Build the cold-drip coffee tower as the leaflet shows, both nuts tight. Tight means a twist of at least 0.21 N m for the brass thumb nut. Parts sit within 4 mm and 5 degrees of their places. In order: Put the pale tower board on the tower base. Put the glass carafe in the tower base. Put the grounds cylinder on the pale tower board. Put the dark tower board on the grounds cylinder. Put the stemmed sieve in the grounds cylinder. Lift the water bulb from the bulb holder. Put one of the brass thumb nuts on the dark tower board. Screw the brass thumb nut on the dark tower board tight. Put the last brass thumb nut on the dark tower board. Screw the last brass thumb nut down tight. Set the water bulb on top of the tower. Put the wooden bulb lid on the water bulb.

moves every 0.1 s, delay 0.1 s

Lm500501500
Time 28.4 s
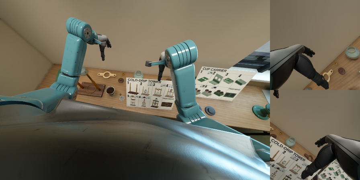C564 R531595332500600500521500598096t515488623i521606624m504606625e556598266 L452602373500600500479500402096t515512623i521394624m504394625e417592296

R505500504e507498503 L501495502t500494501i500506501m500506500
R512499511500499500500e517495508 L503486506t500489501i500511501m500512500
R521499520500498500500e530489513 L506476511t500492501i500507501m500512500
R529499527500498500500e542483516 L509469515t500494500i500505500m500505500
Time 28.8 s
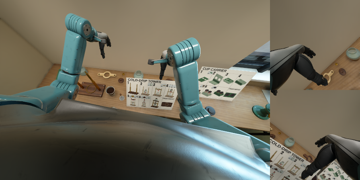C564 R536595336501600500520500598096t515488623i521606624m504606625e563596270 L453596375500600500479500402084t515503624i521404626m504405625e419589300

R534498532500498501500e548478517 L510463517t500498500i500501500
R536498534500497501500e541478514 L510460518t500489501i500507501m500502500
R537497534500497500500e528482511 L510458519t500498500i500501500m500502500
R538497535501497500500 L509457519t500493500i500503500m500503500
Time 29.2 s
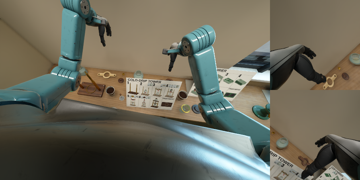C564 R551594350500600499516501599096t515488623i521606624m504606625e579587276 L457580383500600500479500402073t515496625i521408626m504407625e424579312

R537498535501497501500 L509458519t500485500i500509500m500506500
R538498535501497500500 L510458518t500499500i500500499m500501500
R533498531501498500500 L509463516t500507499m500498500
R527498524501498500500 L507470513t500511499
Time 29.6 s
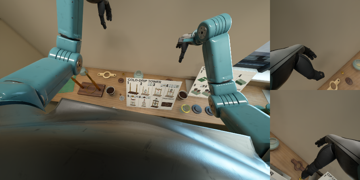C564 R566593364500600499512501599096t515488623i521606624m504606625e584580280 L461563390500600500479500402068t515492625i521410625m504409625e430565322

R519499518 L505478510i500498500
R514499514 L503484507
R509500508 L502490504
L501496502
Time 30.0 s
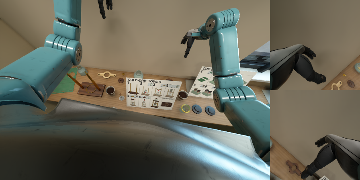C564 R573593370500600500511500599096t515488623i521606624m504606625e586577283 L463556393500600500479500402076t515498624i521408625m504408625e433558325

R500500501500499500500
L500500500
hold
hold
R500503499 L500503500
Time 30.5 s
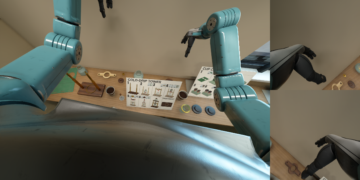C564 R573593370500600500510500600096t515488623i521606624m504606625e586576283 L463555393500600500479500402076t515498624i521408625m504408625e433557325

R500508499e500508500 L500508500e500508500
R500513500e499514501 L500513500e501514501
R500517501e499519502 L500517501e501518501
R500520501e499522501 L500520501e500521501
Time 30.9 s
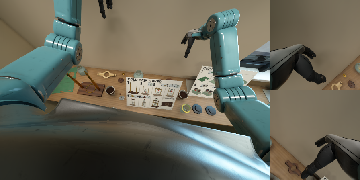C564 R573594370500600500510500600096t515488623i521606624m504606625e586578282 L463556393500600500479500402076t515498624i521408625m504408625e433559325

R500525500e499525500 L500525500e500525500
R500527500e499526499 L500527500e500527500
R500525500e499525500 L500526500e500526500
R500523500e499524501 L500523500e500524501
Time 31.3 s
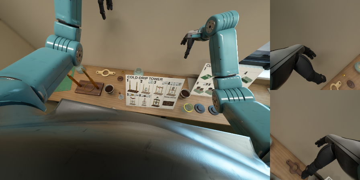C564 R573595369500600500510500600096t515488623i521606624m504606625e585580281 L463557392500600500479500402076t515498624i521408625m504408625e433561324

R500522500e500523501 L500522500e500522502
R500522500e500523501 L500522500e500522502
R501521500e500522501 L500521500e500522502
R500520500e500522502 L500519500e500521502
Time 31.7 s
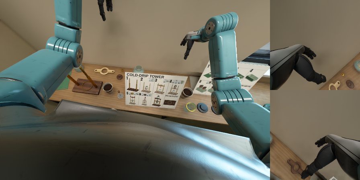C564 R572595368500600500510500600096t515488623i521606624m504606625e585580281 L463558391500600500479500402076t515498624i521408625m504408625e433562324

R500521500e501522502 L500520500e500522503
R500521500e501523502 L500521500e501522503
R500522500e500523502 L500522501e500523503
R500521500e500523502 L500521501e500522503
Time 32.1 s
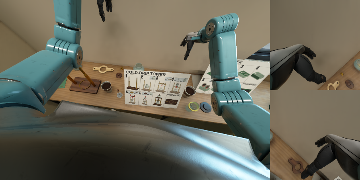C564 R572595366500600500510500600096t515488623i521606624m504606625e585581280 L462558390500600500479500402076t515498624i521408625m504408625e432562323

R500522500e500523502 L500522500e500523503
R500520500e501523502 L500520500e500522503
R501521500e501523502 L500521500e500522503
R501521500e501523502 L500521500e500522503
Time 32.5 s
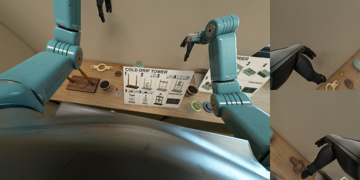C564 R572595364500600500510500600096t515488623i521606624m504606625e584582278 L462558388500600500479500402076t515498624i521408625m504408625e432563322

R500521500e500523502 L500521500e500523503
R500520500e500523503 L500520500e501522504
R500521500e501523503 L500520500e501522504
R500520500e501523503 L500520500e500522504
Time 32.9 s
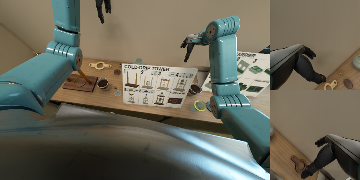C564 R571595362500600500510500600096t515488623i521606624m504606625e584583277 L461558386500600500479500402076t515498624i521408625m504408625e432564322

R500520500e501523503 L500520500e500522504
R499520500e501523503 L500520500e500523504
R500519500e501523504 L500519500e500522505
R500515500e501522505 L500515499e501520506
